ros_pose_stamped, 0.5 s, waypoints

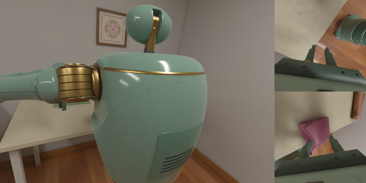R 475 -109 74, 6 -69 -72, 8 -72 69, 60. L 460 266 185, 1 0 -100, -94 -34 -1, 31. Base. Camera -364 300 564, 80 -51 -31, -50 -86 11
right_pose: {position: {x: 0.4752, y: -0.1087, z: 0.0739}, orientation: {x: 0.926, y: 0.049, z: 0.015, w: 0.374}}
right_gripper: {position: 0.0599}
left_pose: {position: {x: 0.4597, y: 0.2657, z: 0.1845}, orientation: {x: -0.820, y: 0.572, z: -0.004, w: 0.002}}
left_gripper: {position: 0.0310}
base: {forward: 0.0000, left: 0.0000, turn_left: 0.000}

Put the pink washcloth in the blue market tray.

right_pose: {position: {x: 0.4733, y: -0.0867, z: 0.1034}, orientation: {x: 0.943, y: 0.050, z: 0.014, w: 0.328}}
right_gripper: {position: 0.0628}
left_pose: {position: {x: 0.4603, y: 0.2658, z: 0.1849}, orientation: {x: -0.820, y: 0.572, z: -0.004, w: 0.002}}
base: {forward: 0.0000, left: 0.0001, turn_left: 0.000}
